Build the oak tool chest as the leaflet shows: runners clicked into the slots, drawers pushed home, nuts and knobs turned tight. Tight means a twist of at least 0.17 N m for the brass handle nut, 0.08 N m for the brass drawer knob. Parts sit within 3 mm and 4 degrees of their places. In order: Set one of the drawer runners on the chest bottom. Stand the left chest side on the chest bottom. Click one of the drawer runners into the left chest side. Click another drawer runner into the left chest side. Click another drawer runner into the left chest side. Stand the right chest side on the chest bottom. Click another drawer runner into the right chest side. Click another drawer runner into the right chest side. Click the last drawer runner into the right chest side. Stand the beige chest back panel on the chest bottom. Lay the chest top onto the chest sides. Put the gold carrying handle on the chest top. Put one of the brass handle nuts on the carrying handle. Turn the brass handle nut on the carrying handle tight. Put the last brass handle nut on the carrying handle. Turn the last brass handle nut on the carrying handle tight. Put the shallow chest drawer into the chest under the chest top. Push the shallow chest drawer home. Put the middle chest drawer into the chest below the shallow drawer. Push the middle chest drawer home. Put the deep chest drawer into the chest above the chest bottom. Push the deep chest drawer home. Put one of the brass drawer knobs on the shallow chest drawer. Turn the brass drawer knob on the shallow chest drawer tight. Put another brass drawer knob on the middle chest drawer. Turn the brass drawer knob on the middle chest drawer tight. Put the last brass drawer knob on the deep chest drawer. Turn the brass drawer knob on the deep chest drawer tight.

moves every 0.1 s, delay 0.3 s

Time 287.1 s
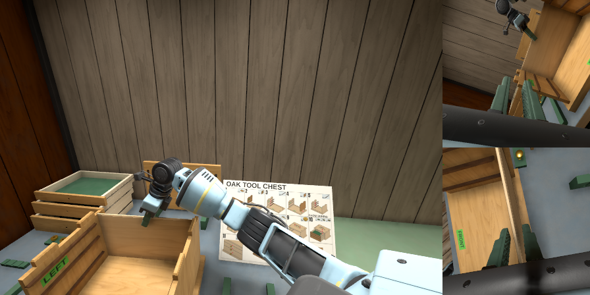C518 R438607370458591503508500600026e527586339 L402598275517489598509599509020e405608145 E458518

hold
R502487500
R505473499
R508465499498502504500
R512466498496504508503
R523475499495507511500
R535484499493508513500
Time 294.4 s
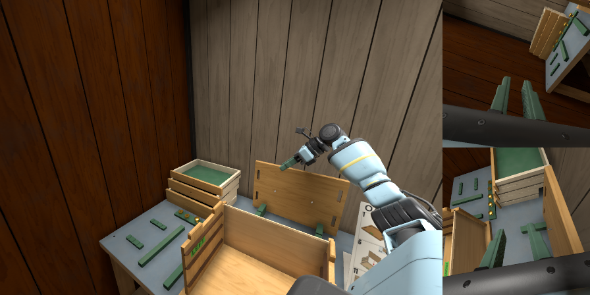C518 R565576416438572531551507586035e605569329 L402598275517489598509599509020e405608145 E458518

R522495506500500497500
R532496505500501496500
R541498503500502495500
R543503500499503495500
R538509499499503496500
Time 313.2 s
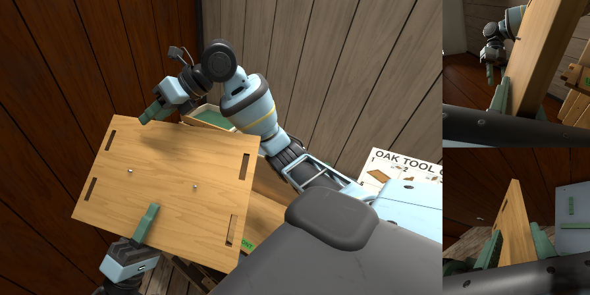C535 R458548349421562504528530591044e547575343 L471581312539445574526583549019e445631196 E461535

R498501498500500500500 L490504497503499498500
R500500498 L495501501500499500500
hold
hold
hold
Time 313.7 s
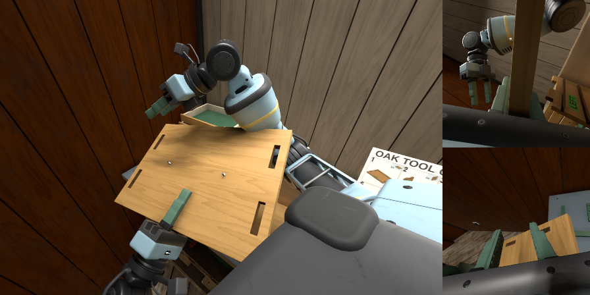C535 R459547354420560507528527592043e550575343 L485578316546458578524591534019e430625206 E461535

R509493507505499499500 L501496500503499500500
R519486514510498499500
R528478520514498499500
R533475524516498498500
R536470525518498497500
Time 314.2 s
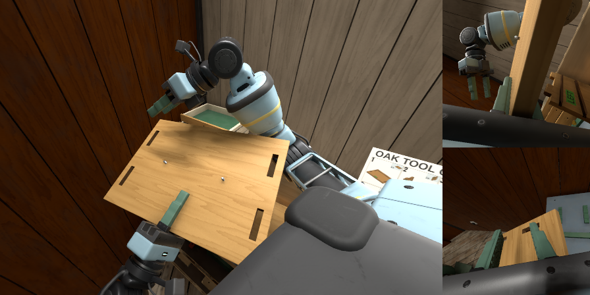C535 R461545356420560509527522594043e551574343 L483579316545460580522592533016e428625205 E461535

R537469523518498497500
R537467522517498498500
R537466521517499498500
R537464519517500498500
R536463517516500498500
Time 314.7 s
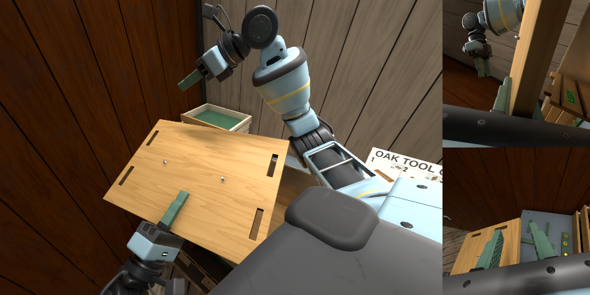C535 R480531369422558524523491597043e562565346 L483579316545460580522592533016e428625205 E461535

R535462516515501499500
R534461515515501500500
R533459515514502500500
R532457515513503501500
R529456515512504502500
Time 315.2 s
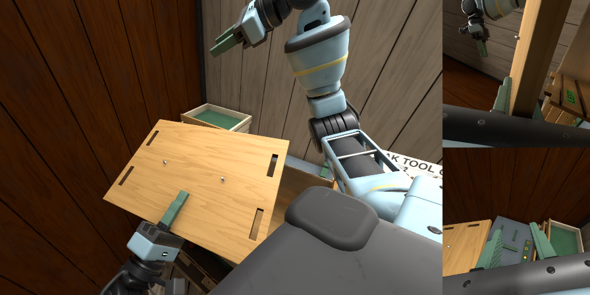C535 R499511379423550540522462590043e571554346 L483579316545460580522592533016e428625205 E461535

R525455514511504503500
R519451514511505504500
R511448514509505505500
R501448511507506505500
R494449508506507505500
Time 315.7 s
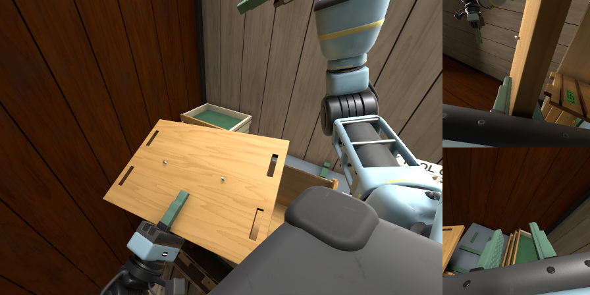C535 R515486388424536554529444578043e574542345 L483579316545460580522592533016e428625205 E461535

R489458504504506505500
R489469501502504504500
R493483500501503502500
hold
hold
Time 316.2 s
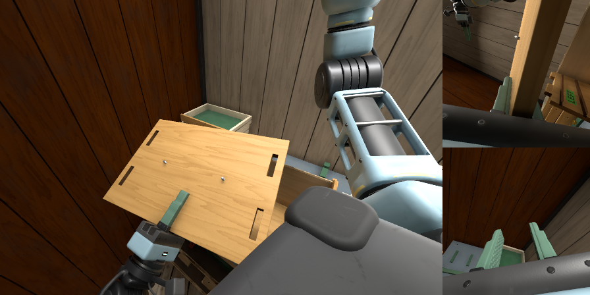C535 R513461393428524565541439568043e565524343 L483579316545460580522592533016e428625206 E461535

hold
L514494504500502501500
L528492509498503503500
L541487512497505504500
L548483515496505504500
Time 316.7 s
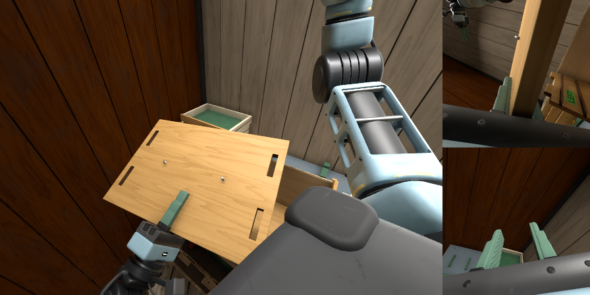C535 R512458393429522566543439567043e562521342 L484579316545461580522592533016e428625205 E461535

L551481515496505505500
L551482515496506505500
L551485514496506505500
L549490514496505506500
L543504513495506507500
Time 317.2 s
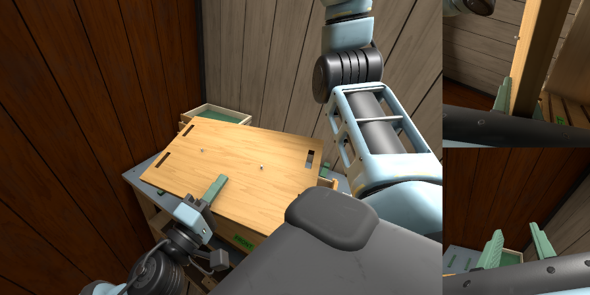C535 R512458393429522566543439567043e562521342 L507574324553478582514598517016e419608230 E461535

L534519510494506507500
L518526506497503504500
L504523502
L498512501
hold
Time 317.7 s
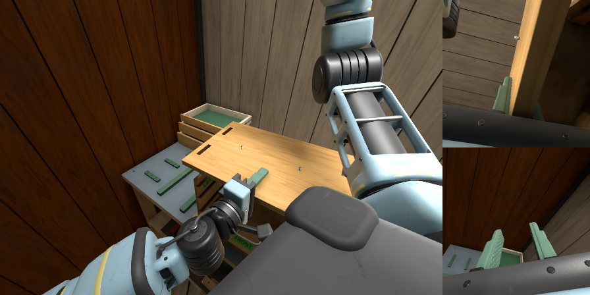C535 R512458393429522566543439567043e562521342 L529579331564499577500600500016e426587252 E461535

L500496500
hold
L499498500
L498503503
L498508505504499499500
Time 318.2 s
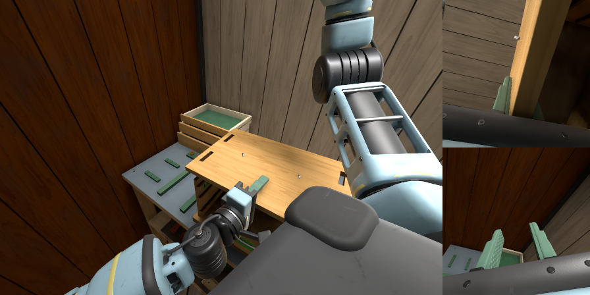C535 R512458393429522566543439567043e562521342 L529584332564500577500600500016e428591250 E461535

L499506504503498499500
hold
hold
hold
L500497499
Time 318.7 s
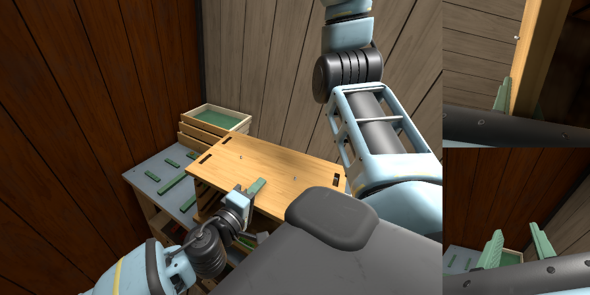C535 R512458393429522566543439567043e562521342 L528588334562500578500600501016e430594249 E461535

L500497499504500498500
L500498499
L500500499502500499500
L500501499
L500502499
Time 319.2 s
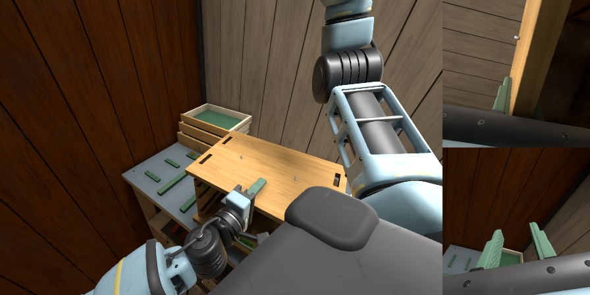C535 R512458393429522566543439567043e562521342 L529588333563498578500600502016e430595249 E461535

L500504499
L500498500
hold
hold
L500498499
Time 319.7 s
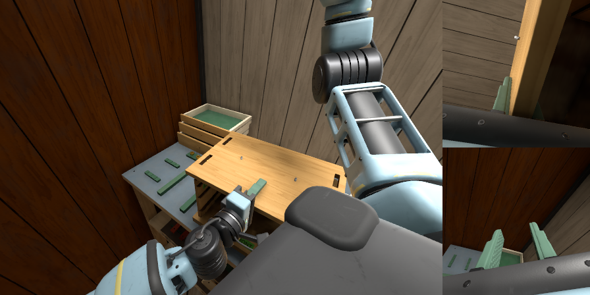C535 R512458393429522566543439567043e562521342 L529589334562499578500600501016e430595249 E461535

hold
hold
L500497499
L500496499
L501495498
L501495497502501498500
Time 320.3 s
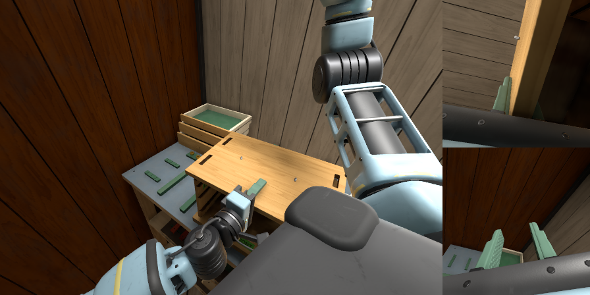C535 R512458393429522566543439567043e562521342 L529589333562500578499600501016e430595249 E461535

hold
L501495499
hold
hold
hold
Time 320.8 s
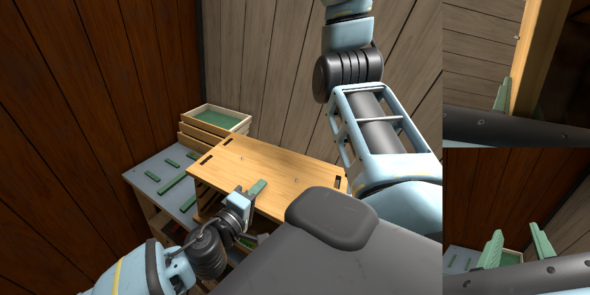C535 R512458393429522566543439567043e562521342 L529589333563501578499600500016e429594249 E461535

hold
L500495499
hold
L500495499
hold
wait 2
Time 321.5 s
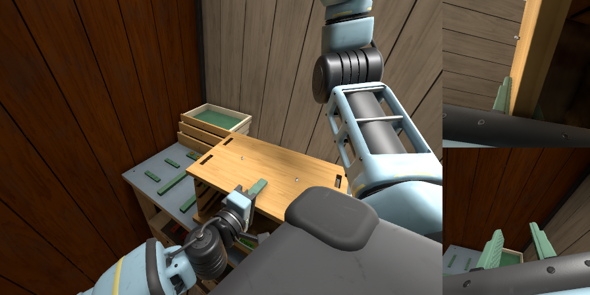C535 R512458393429522566543439567043e562521342 L529588333563500578500600500016e430594249 E461535

L500498499
L500500500504499499500
L500502500
L500502500
L500502500
L500504500
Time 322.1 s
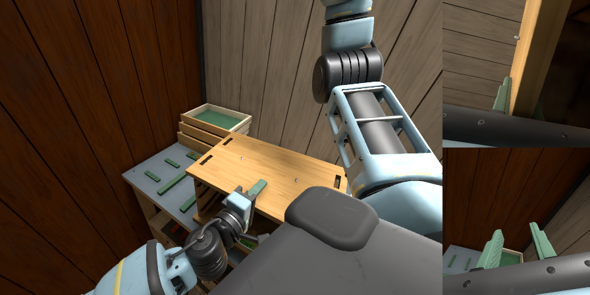C535 R512458393429522566543439567043e562521342 L529589333562500578499600501016e430595249 E461535

L500504500
L500503501
L500501500
L500502500
L500502500
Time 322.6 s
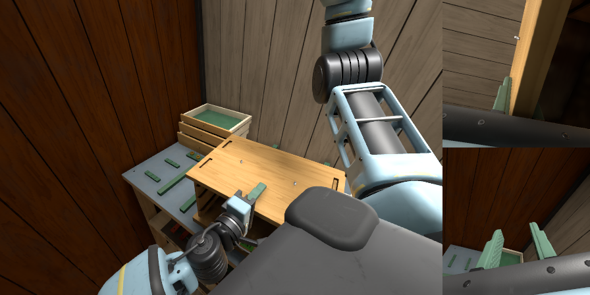C535 R512458393429522566543439567043e562521342 L529592333562500578499600501016e431597247 E461535

L500502500
L500503500
R500500500 L500498500
hold
hold
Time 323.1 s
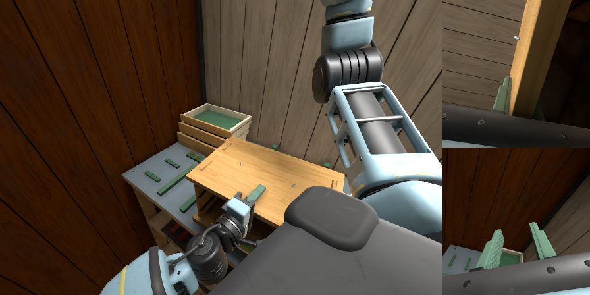C535 R512458393429522566543439567043e562521342 L529594333562501578499600500016e431598247 E461535

L500498500
hold
hold
L500499500503500499500
hold
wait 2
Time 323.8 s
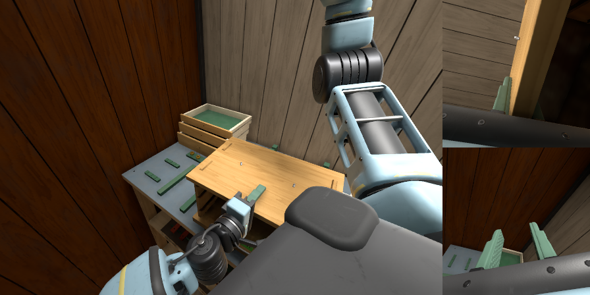C535 R512458393429522566543439567043e562521342 L529594333562501578498600500016e431598247 E461535

hold
L500500500500500500520
hold
hold
hold
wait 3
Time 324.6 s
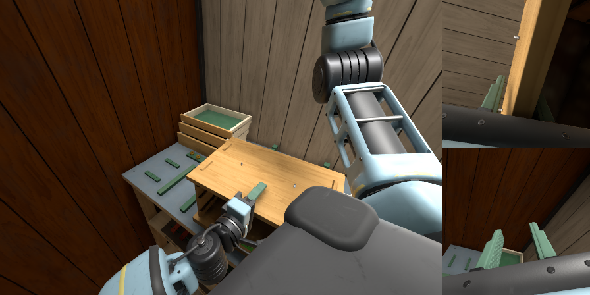C535 R512458393429522566543439567043e563521342 L529594333562502578498600499036e431597247 E461535

hold
L499501501
L499502501501500500500
hold
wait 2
L492499490
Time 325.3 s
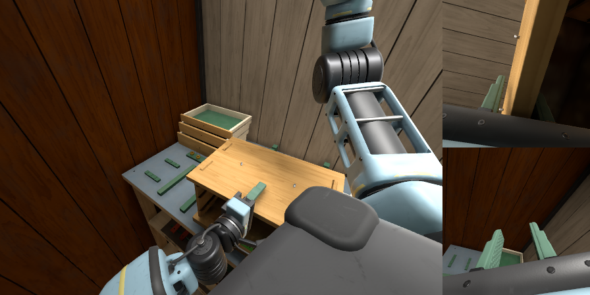C535 R512458393429522566543439567043e562521342 L529594333562501578498600500036e431598247 E461535

L483499478
L474499467
L469499461499500499500
L465502460495500499500
L465508463492499499500
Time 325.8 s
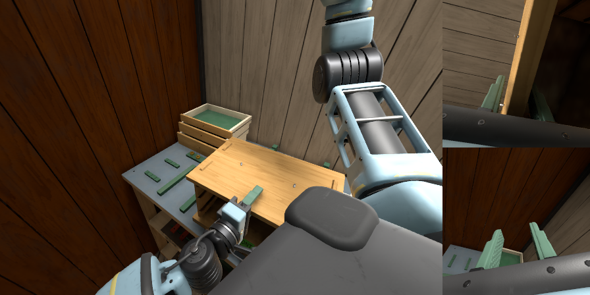C535 R512458393429522566543439567043e562521342 L525594328562501578498600501036e426599244 E461535

L465521472488498498500
L466535480485497497500
L466541486485497497500
L468542489486496497500
L474535491488496498500
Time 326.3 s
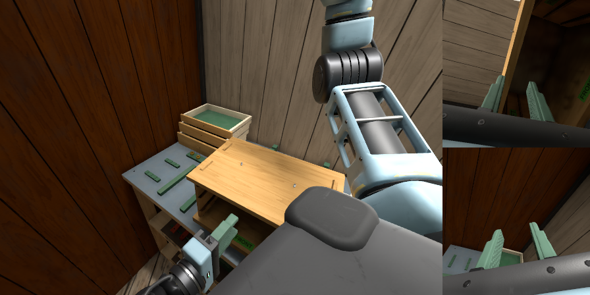C535 R512458393429522566543439567043e562521342 L507599309561508579501599489036e407599228 E461535

L481526493491497498500e489496486
L489514496495499499500e493495493
hold
hold
hold
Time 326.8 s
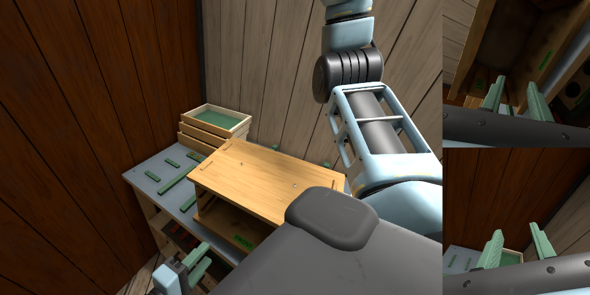C535 R512458393429522566543439567043e563521342 L492618302556524579508594466036e398600214 E461535

hold
B500501496
B500502489
B500503481
B500504473
B501506465
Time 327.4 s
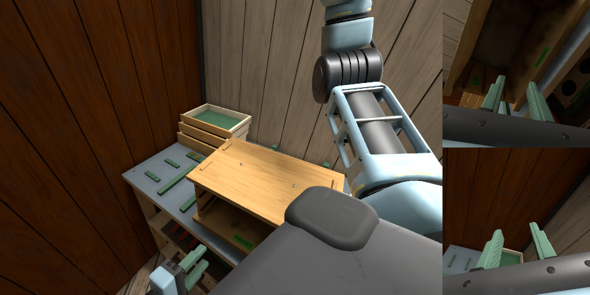C535 R512458393429522566543439567043e562521342 L491619302556525579508593465036e397600214 E461535

B501507459
L499500500 B501508452
B501509446
B501511439
B501512434
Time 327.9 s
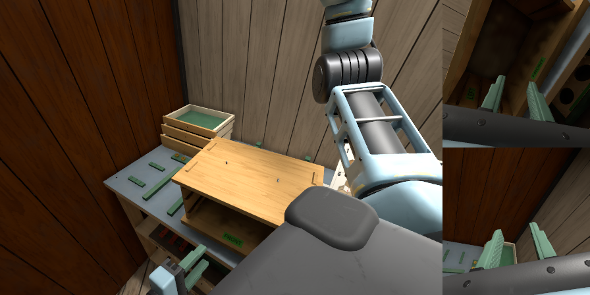C535 R512458393429522566543439567043e562521342 L491619302556525579508593465036e397600214 E461535

B501512430
B501512426
B501513423
B501513421
B502514418
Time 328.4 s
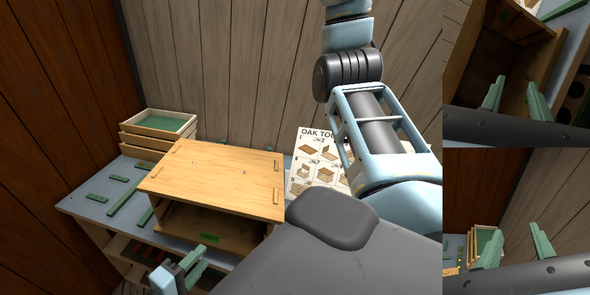C535 R512458393429522566543439567043e563521342 L490619302556525579508593465036e397600214 E461535

B502514417
B502514418
B501514419
B501514419
B502513421
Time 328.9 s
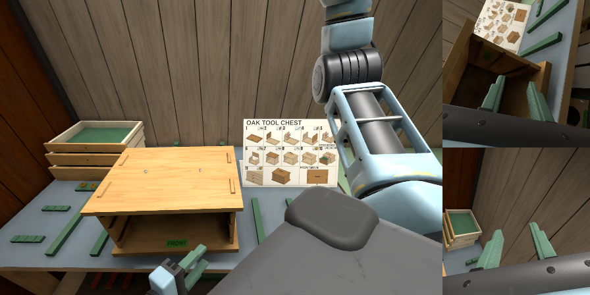C535 R512458393429522566543439567043e562521342 L490619302556525579508593465036e397600214 E461535

B502513424
B501512428
B501511432
B501511437
B501510443
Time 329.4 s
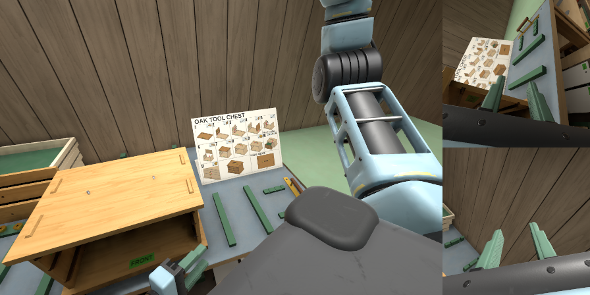C535 R512458393429522566543439567043e562521342 L490619302556525579508593465036e397600214 E461535

B501509449
B501508454
B500506461
B500505469
B500504477
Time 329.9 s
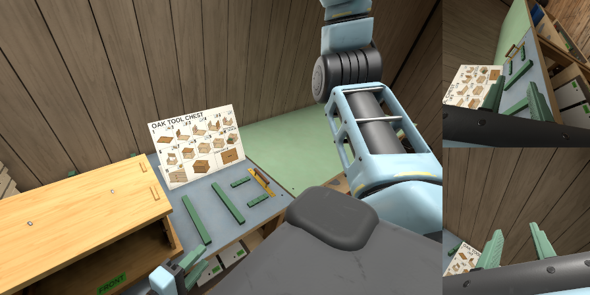C535 R512458393429522566543439567043e562521342 L490619302556525579508593465036e397600214 E461535

B500503484
B500501492
hold
hold
hold
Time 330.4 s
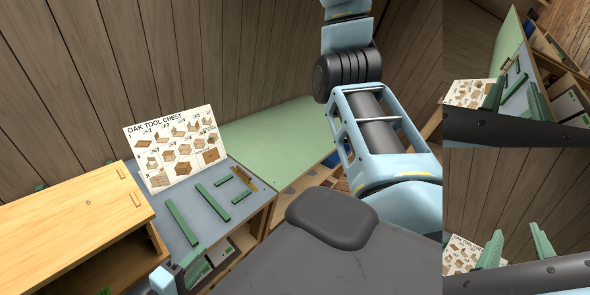C535 R512458393429522566543439567043e562521342 L490619302556525579508593465036e397600214 E461535

hold
R500502500
R502515501498502498500
R503530503496504496500
R505543504494506494500
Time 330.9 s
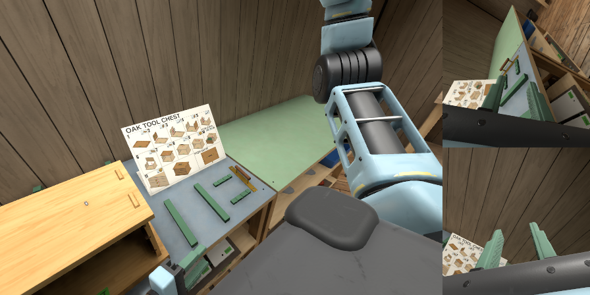C535 R512458393429522566543439567043e562521342 L490619302556525579508593465036e397600214 E461535

R506552505492507493497
R506556507490508492500
R506557508490509492500
R506556509490509492500
R506557510489510492500
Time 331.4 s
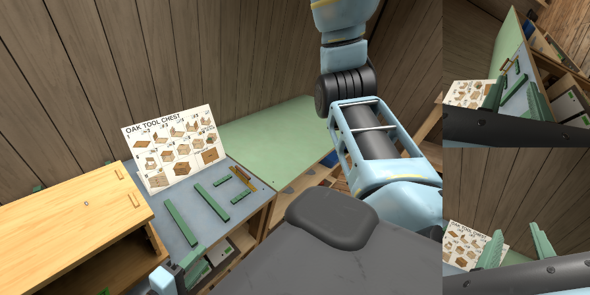C535 R514476395437533570544441568043e568531345 L490619302556525579508593465036e397600214 E461535

R506555511489510492500
R506556511489510493500
R507556509489510494497
R507555507489510495500e512517497
R507555505489510496500e513516496
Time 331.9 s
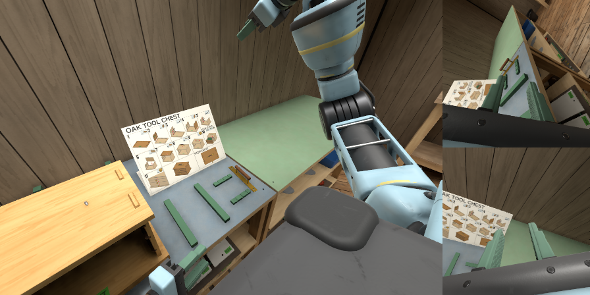C535 R517507400456555571548448570040e574544345 L490619302556525579508593465036e397600214 E461535

R508556503490510496500
R508555501490510497500
R508556499490509499500
R508555496491508500500
R508554494492507500500
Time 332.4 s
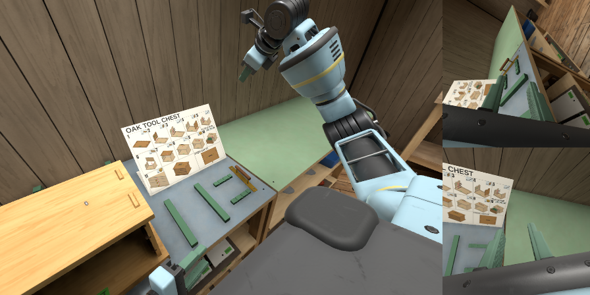C535 R522537403476572565557456569037e581555343 L491619302556525579508593465036e397599214 E461535

R507554492492507500500
R507554491491507501500
R506554491491506502500
R506554490492506503500e518507488
R506554490492506503500e518505488
